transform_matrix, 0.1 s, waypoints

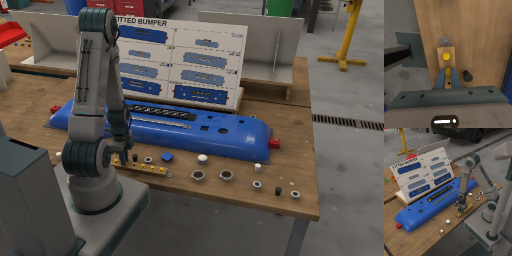R 336 96 31, -1 0 -100, 99 16 -1, 12. Base. Camera -457 -559 890, 75 33 -57, 41 -91 0
matrix: -0.158 0.987 -0.007 0.336 0.987 0.158 0.003 0.096 0.004 -0.007 -1.000 0.031; gripper: 0.012
base: 0.000 0.000 0.000

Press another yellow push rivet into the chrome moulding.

matrix: -0.159 0.987 0.000 0.336 0.987 0.159 0.002 0.096 0.002 0.000 -1.000 0.040; gripper: 0.000
